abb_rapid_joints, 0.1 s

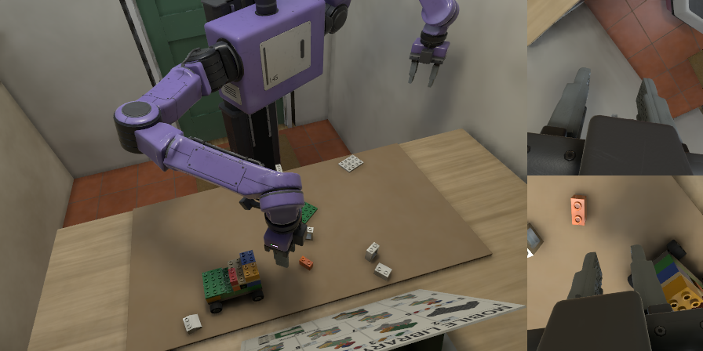R joints 105 65 67 92 -54 -98 28, 526 -387 104, -1 -1 -100, 45 -89 0, 31. L joints 169 6 -12 126 7 -50 -69, 396 328 176, 0 0 -100, -95 -30 0, 48. Torso joints 699. Base. Camera 829 -623 754, -58 39 -71, 64 76 -10
T_ROB_R: MoveAbsJ [105.3,65.2,67.3,91.8,-54.3,-97.9,28.0], vmax, fine, tool0;
T_ROB_R: g_MoveTo 31.5;
T_ROB_L: MoveAbsJ [169.1,6.2,-12.5,125.7,7.5,-49.6,-68.7], vmax, fine, tool0;
T_ROB_L: g_MoveTo 48.5;
Set_torso [699.1];
Set_base [0.0,0.0,0.0];

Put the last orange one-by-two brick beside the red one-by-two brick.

T_ROB_R: MoveAbsJ [100.2,59.5,66.8,90.6,-58.4,-89.9,41.7], vmax, fine, tool0;
T_ROB_L: MoveAbsJ [169.1,6.2,-12.5,125.7,7.5,-49.5,-68.7], vmax, fine, tool0;
